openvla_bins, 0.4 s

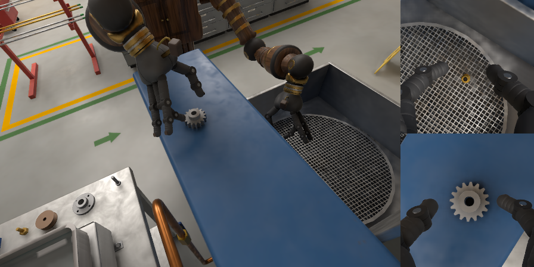R -25 -70 501, 59 68 42, -48 72 -49, 66, tips 0 -43 145, 23 99 132, 0 41 146, -23 99 132. L 288 -7 804, -17 91 38, -78 -36 51, 42, tips 0 31 145, 23 -100 132, 0 -29 147, -23 -103 129. Camera 919, -14 -62 -78

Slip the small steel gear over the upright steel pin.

128 128 128 128 128 128 134 128 128 128 128 128 128 128 128 128 128 128 128 152 165 188 137 135 130 84 128 128 128 128 128 128 128 128 128 128 128 128
